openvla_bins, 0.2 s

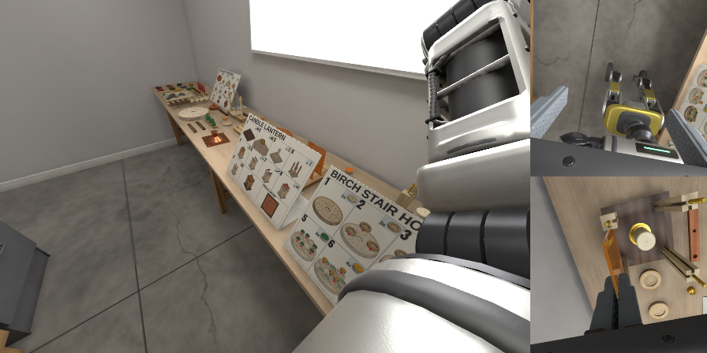R 541 -32 473, 1 77 64, -82 37 -43, 3. L -277 -56 13, 0 77 64, 82 -37 44, 110. Base. Head -35 40. Camera 1372, 0 -77 -64

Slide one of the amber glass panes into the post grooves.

128 142 139 128 128 128 0 128 128 128 128 128 128 255 128 128 128 128 128
